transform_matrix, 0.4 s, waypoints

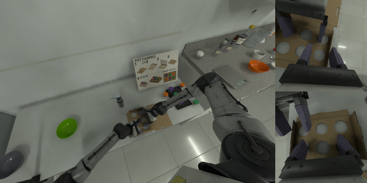R 366 -209 22, 22 73 -64, 96 -29 0, 87. L 327 -143 47, -20 -65 -73, -96 29 1, 52. Base. Camera 216 -42 788, 42 -32 -85, -61 -79 0
right matrix: 0.186 0.957 0.221 0.366 0.617 -0.289 0.732 -0.209 0.765 0.000 -0.644 0.022; gripper: 0.087
left matrix: -0.206 -0.958 -0.199 0.327 -0.701 0.287 -0.653 -0.143 0.683 0.006 -0.731 0.047; gripper: 0.052
base: 0.000 0.000 0.000

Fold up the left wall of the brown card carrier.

right matrix: 0.185 0.958 0.218 0.361 0.618 -0.286 0.733 -0.208 0.764 -0.001 -0.645 0.017; gripper: 0.082
left matrix: -0.209 -0.958 -0.197 0.324 -0.700 0.287 -0.654 -0.141 0.683 0.001 -0.730 0.055
